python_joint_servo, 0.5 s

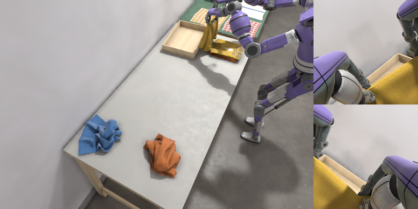R joints 71 29 -43 99 29 -74 38, 620 -96 256, 24 11 -96, 96 13 25, 2, tips 10 35 124, 22 50 126, 6 53 127, -13 50 123. L joints 66 13 -32 95 19 -79 27, 623 40 255, 23 -13 -97, -95 18 -25, 0, tips 20 -38 125, 21 -55 127, 2 -50 125, -13 -47 122. Torso joints 484. Base. Camera 337 1474 1091, 28 -56 -78, -90 -44 0
right.servo_j([1.246, 0.503, -0.745, 1.727, 0.513, -1.285, 0.664])
right.gripper.move(0.002)
right.move_thumb(0.010, 0.035, 0.124)
right.move_index(0.022, 0.050, 0.126)
right.move_middle(0.006, 0.053, 0.127)
right.move_ring(-0.013, 0.050, 0.123)
left.servo_j([1.151, 0.222, -0.556, 1.658, 0.337, -1.373, 0.466])
left.gripper.move(0.000)
left.move_thumb(0.020, -0.038, 0.125)
left.move_index(0.021, -0.055, 0.127)
left.move_middle(0.002, -0.050, 0.125)
left.move_ring(-0.013, -0.047, 0.122)
torso.move(0.484)
base.move(0.000, 0.000, 0.000)

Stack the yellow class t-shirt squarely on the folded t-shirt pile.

right.servo_j([1.225, 0.508, -0.747, 1.732, 0.499, -1.269, 0.669])
right.gripper.move(0.000)
right.move_thumb(0.022, 0.081, 0.097)
right.move_index(0.018, 0.022, 0.110)
right.move_middle(0.005, 0.036, 0.117)
right.move_ring(-0.012, 0.048, 0.121)
left.servo_j([1.132, 0.225, -0.559, 1.662, 0.327, -1.357, 0.468])
left.move_thumb(0.022, -0.083, 0.098)
left.move_index(0.019, -0.025, 0.111)
left.move_middle(0.005, -0.037, 0.117)
left.move_ring(-0.013, -0.047, 0.121)
